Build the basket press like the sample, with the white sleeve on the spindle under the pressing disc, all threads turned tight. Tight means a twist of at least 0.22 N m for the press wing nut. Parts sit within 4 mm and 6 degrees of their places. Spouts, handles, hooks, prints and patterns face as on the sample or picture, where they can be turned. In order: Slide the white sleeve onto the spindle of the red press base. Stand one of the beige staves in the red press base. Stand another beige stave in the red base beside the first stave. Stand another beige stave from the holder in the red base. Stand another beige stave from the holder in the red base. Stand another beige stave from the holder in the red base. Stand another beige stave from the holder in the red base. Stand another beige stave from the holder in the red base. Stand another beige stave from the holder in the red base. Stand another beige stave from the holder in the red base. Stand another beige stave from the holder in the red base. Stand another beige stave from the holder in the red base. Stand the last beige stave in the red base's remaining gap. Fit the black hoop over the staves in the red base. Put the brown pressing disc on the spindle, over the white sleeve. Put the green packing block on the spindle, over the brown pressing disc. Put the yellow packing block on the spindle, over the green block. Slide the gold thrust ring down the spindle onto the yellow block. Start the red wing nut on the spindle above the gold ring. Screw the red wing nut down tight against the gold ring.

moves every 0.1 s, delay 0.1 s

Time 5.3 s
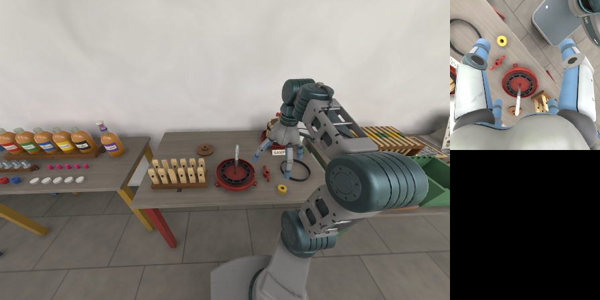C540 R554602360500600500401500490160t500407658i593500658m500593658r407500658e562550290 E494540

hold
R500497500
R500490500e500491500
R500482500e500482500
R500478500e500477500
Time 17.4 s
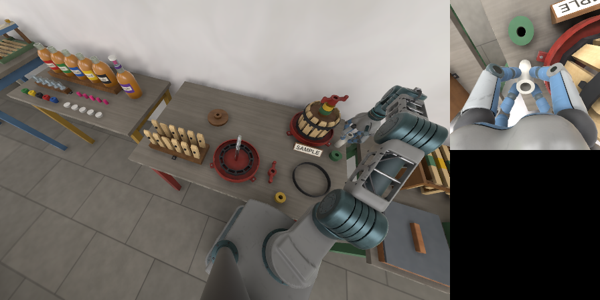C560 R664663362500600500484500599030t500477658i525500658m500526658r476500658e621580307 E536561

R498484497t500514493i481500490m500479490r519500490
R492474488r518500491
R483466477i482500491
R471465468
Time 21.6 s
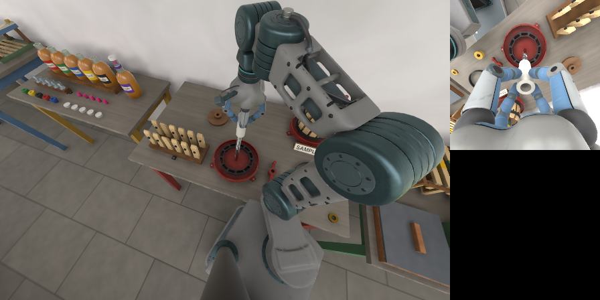C560 R516597336500600500510500600027t500478658i523500657m500525657r477500657e547542271 E536561

Ri482501491r517501492e481501491
Re480501492
Re479500493
Ri482501491r517501492e479499493
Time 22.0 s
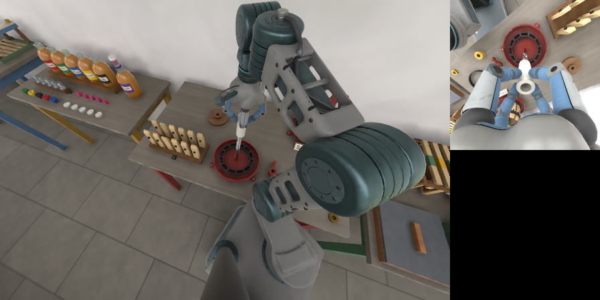C560 R516597336500600500510500600027t500478658i523500657m500525657r477500657e540542269 E536561

Ri482501491r517501492e479500494
Ri482501491r517501492e480500494
Ri482501491r517501492e480500495
Ri482501491r517501492e480499495
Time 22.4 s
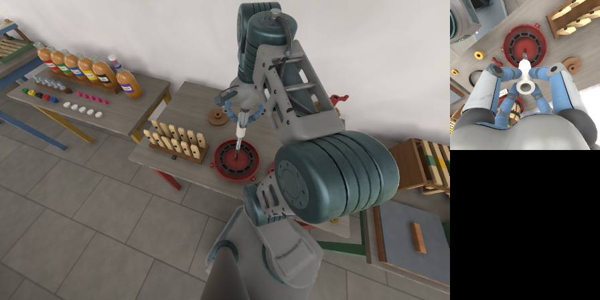C560 R516597336500600500510500600027t500478658i523500657m500525657r477500657e530542266 E536561

Ri482501491r517501492e481499496
R500502500i482501491r517501492e483500496
R499505499502500500500i482501491r517501492e486500493
R499508498503500499500i482501491r517501492e490500490
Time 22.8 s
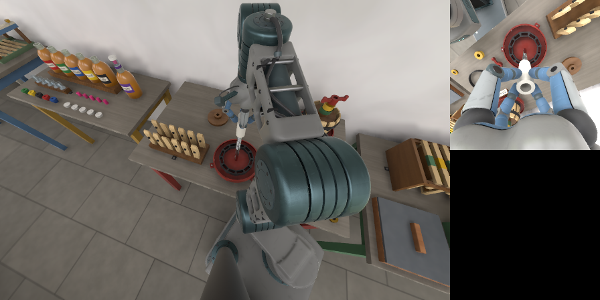C560 R516598336500600501510499600027t500478658i523500657m500525657r477500657e523542264 E536561

R500509498i482501491r517501492
R501510499i482501491r517501492
R501517500i482501491r517501492
R500523500i482501491r517501492
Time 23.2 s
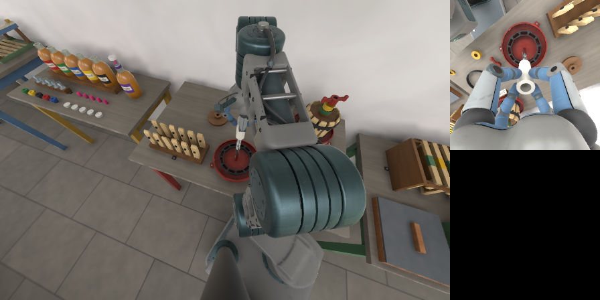C560 R516602335501600503510497599027t500478658i523500657m500525657r477500657e521542262 E536561

R500532500501500500500i482501491r517501492
R500539500502500499500i482501491r517501492
R499541499504500495500i482501491r517502492
R498540498508500491500i482502491r517502492
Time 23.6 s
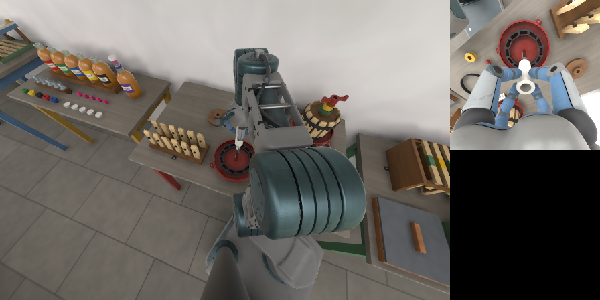C560 R515617335502600504510496599027t500478658i523500657m500525657r477500657e521542261 E536561

R498537498511500487500i482502492r517502492
R499533498512500485500i483502492r518502492
R499530499513500484500i483502492m500479490r518502492
R499529499514500484500i483502492m500478489r518502491
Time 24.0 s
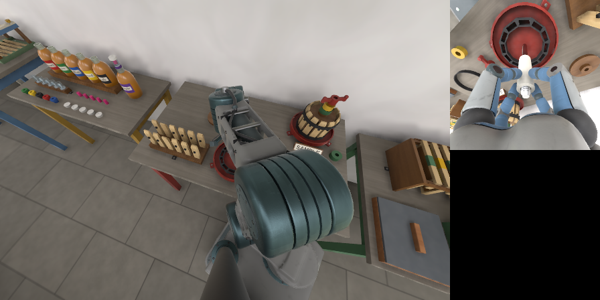C560 R515632335520596518507481598028t500479657i523500657m500526658r476500658e518542259 E536561

R499529499514500484500t500511495i483502492r519502490
R500529500513500484500i484502493m500478489r519502490
R500529500512500486500i484502493r520502490
R501529500511500488500t500510496i484502494m500477488r520502490
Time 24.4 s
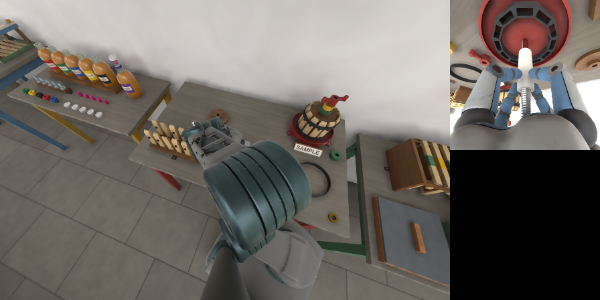C560 R515645334541584535500462592029t500479656i523500656m500527659r475500658e506544263 E536561

R501527501508500492500i485502494r520502490
R502523502505500495500i485502494r521502489
R502517502t500510497i485503495r521503489
R503511502i485503495m499475487r521503489
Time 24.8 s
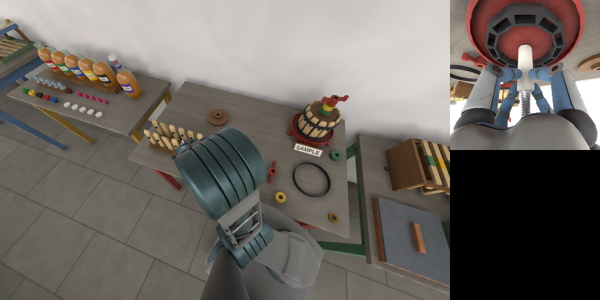C560 R514654334546580540497456590030t500479656i523500655m500528659r474500659e499546269 E536561

R503506502i486503495m499475487r522503489
Rt500510497i486503495m499475487r522503489
Ri486503496m499475487r522503489
Ri486504496m499475487r522504489
Rt500507498i490503497m499480491r517503492
Rt500502499i496501498m500493497r506501497
Rt500499500i501500500m500501500r499500500
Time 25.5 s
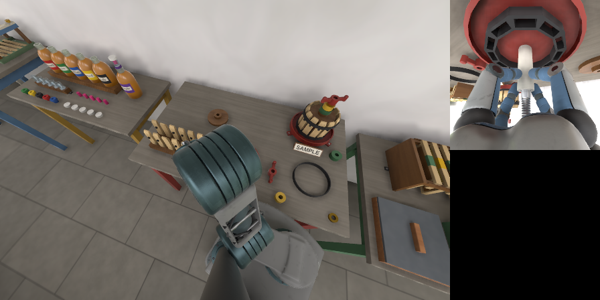C560 R514656334545580540497456590031t500479657i523500656m500528660r474500659e498547271 E536561

R502501502t500497500i503500500m500503500r497500500
R501499501t500495500i505500500m500504499r496500499
R501495501t500489500i512500501m500507498r492500498
R501488501500501500500t500488501i514500502m500504498r494500499
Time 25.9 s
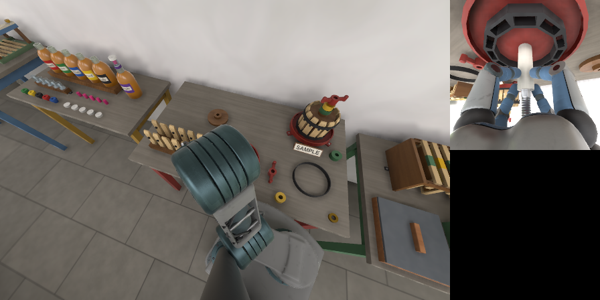C560 R515655334547578541497455589039t500474657i527500656m500532659r470500659e498547270 E536561

R500474500499500502500t500492501i508500502m500501499r497500500
R500461500497500504500t500501501i498500501m500495499r503500500
R502455501491501509500t500504500i496500500e531490471
R502454503486501515500i495500500e533493477
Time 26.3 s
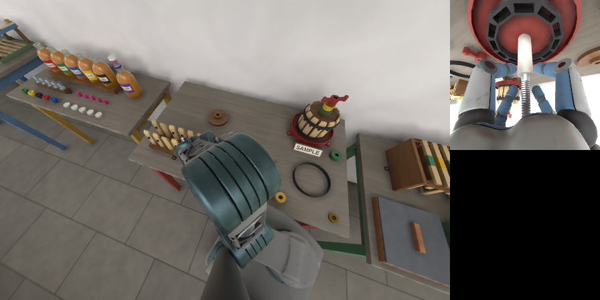C560 R515643334543582538499458591048t500467658i535500657m500533658r467500658e507543261 E536561

R502456504484500519500t500502499i497500499m500496499r504500499e529496487
R503459504483500520500t500501500i497500500m500499500r501500500
R504460505483500519500
R504459506484500518500
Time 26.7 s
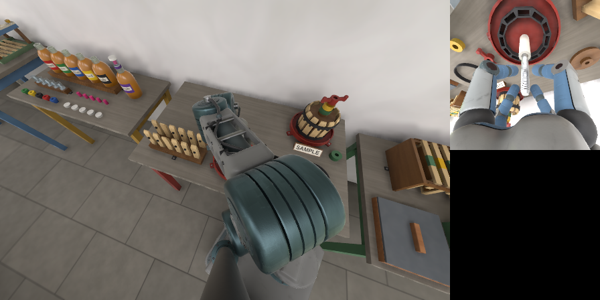C560 R515627335523595521507477597041t500469657i531500657m500530657r470500657e516542257 E536561

R506459505487500515500m500501500
R507460504490500511500
R504466499494499506500
R500474496
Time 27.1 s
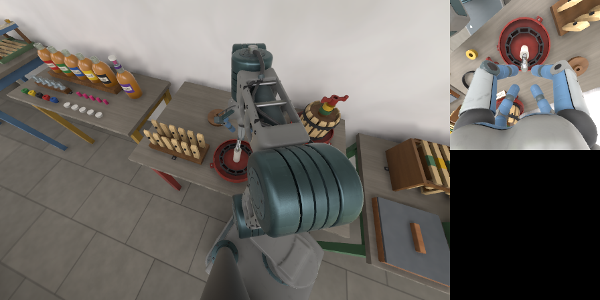C560 R516610336502600502509497600042t500469658i530500657m500530657r470500658e521542263 E536561

R496483495499500501500
R495491496
R497497498
hold
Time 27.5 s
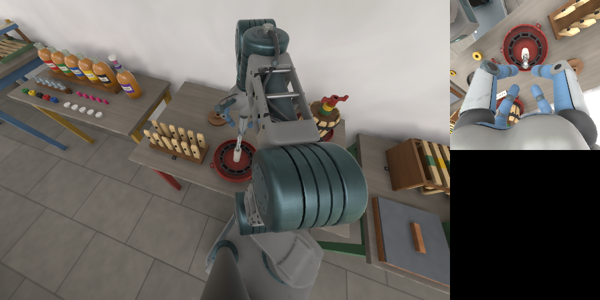C560 R515602335500600500509500600042t500470658i530500657m500531657r470500658e522542263 E536561

hold
hold
B499500499
B494500494
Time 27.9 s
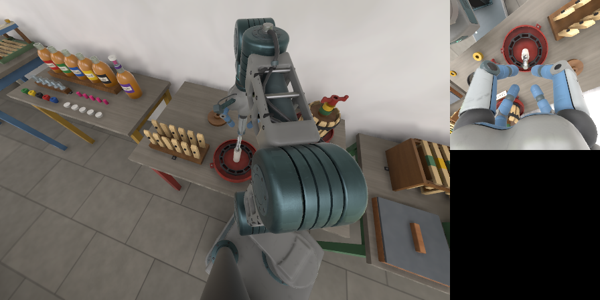C560 R515602334500600500509500600042t500470658i530500657m500531657r470500658e522542263 E536561

R500499500 B485500483
B474501471
R500499499 B463501459
R501500499 B454502451
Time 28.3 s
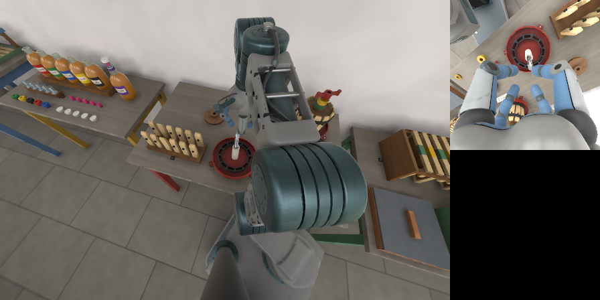C560 R515602334500600500509500600042t500470658i530500657m500531657r470500658e523542264 E536561

B447503443
B442503437
B437504434
B435504431
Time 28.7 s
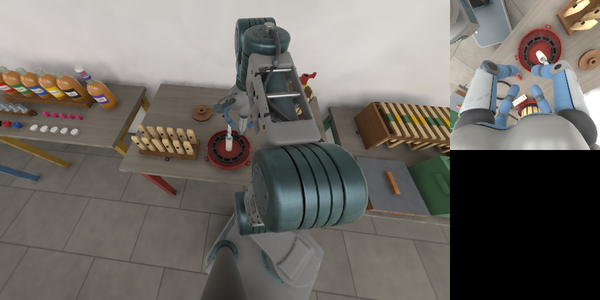C560 R515602334500600500509500600042t500470658i530500657m500531657r470500658e523542265 E536561

R500500500 B435504430
B437504433
B440504436
B446503443
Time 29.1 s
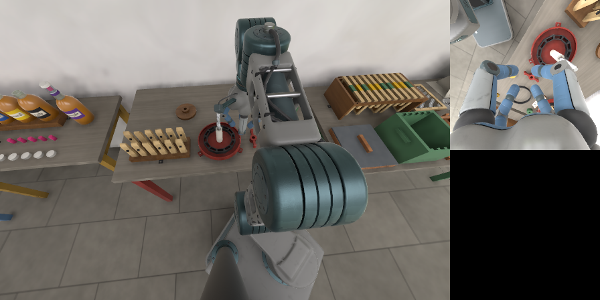C560 R515602335500600500509500600042t500470658i530500657m500531657r470500658e523542265 E536561

B454503452
R500500501 B462502461
R500500501 B472501471
B482501483
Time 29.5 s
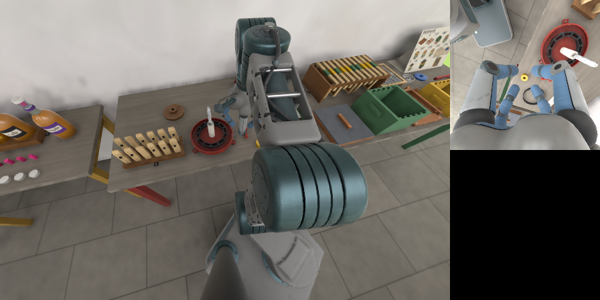C560 R515602335500600500509500600042t500470658i530500657m500531657r470500658e523542264 E536561

R499500501
B495501508
B491501525
R499500498 B483500543
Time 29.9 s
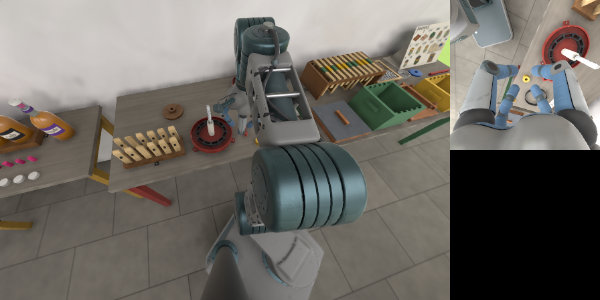C560 R515602334500600500509500600042t500470658i530500657m500531657r470500658e522542263 E536561

R498500497 B478500558
B475499565
B475499568
R499499500 B477499564
